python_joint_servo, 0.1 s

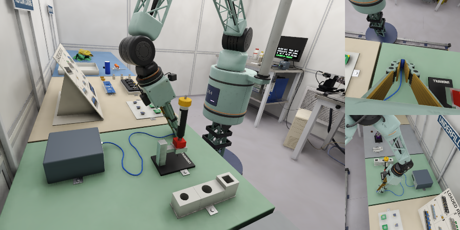R joints -26 53 102 17 53 13, 569 346 29, -50 1 -87, 2 100 0, 14. Torso joints 149. Camera 897 906 394, -43 -80 -42, -90 43 10
arm.servo_j([-0.450, 0.928, 1.779, 0.288, 0.926, 0.235])
arm.gripper.move(0.014)
torso.move(0.149)

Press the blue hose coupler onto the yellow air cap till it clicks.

arm.gripper.move(0.000)
